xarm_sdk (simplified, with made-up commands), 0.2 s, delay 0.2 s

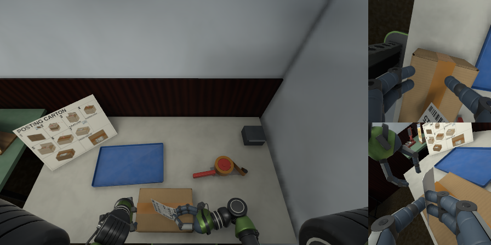R 202 30 232, 25 90 -36, 82 -39 -41, 0, tips 0 -12 146, 12 1 145, -12 1 145. L 198 215 206, 0 0 -100, 99 17 0, 45, tips 0 32 146, 12 -30 147, -12 -31 147. Base. Head 0 55. Camera 101 1 1019, 57 0 -82, 0 -100 0
right.set_servo_cartesian([202.3, 29.6, 231.7, -131.0, -56.7, 20.7])
right.set_gripper_position(0)
right.move_thumb(0.0, -11.6, 145.7)
right.move_index(11.5, 1.3, 145.5)
right.move_middle(-11.5, 1.5, 145.3)
left.set_servo_cartesian([198.3, 214.6, 205.8, -179.9, 0.1, 99.6])
left.set_gripper_position(301)
left.move_thumb(0.0, 31.5, 145.6)
left.move_index(11.5, -29.9, 146.6)
left.move_middle(-11.5, -30.6, 147.1)
base.move(0.0, 0.0, 0.0)
head.move(0.1, 55.0)

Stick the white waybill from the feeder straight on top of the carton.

right.set_servo_cartesian([200.3, 37.9, 230.0, -117.8, -31.6, 5.1])
right.move_thumb(0.0, -3.2, 142.0)
right.move_index(11.5, -5.8, 142.2)
right.move_middle(-11.5, -5.6, 142.1)
left.set_servo_cartesian([198.4, 214.5, 205.8, -179.9, 0.1, 99.6])
left.set_gripper_position(300)
left.move_thumb(0.0, 31.3, 145.5)
left.move_index(11.5, -29.7, 146.6)
left.move_middle(-11.5, -30.3, 147.0)
base.move(0.0, -0.1, 0.0)
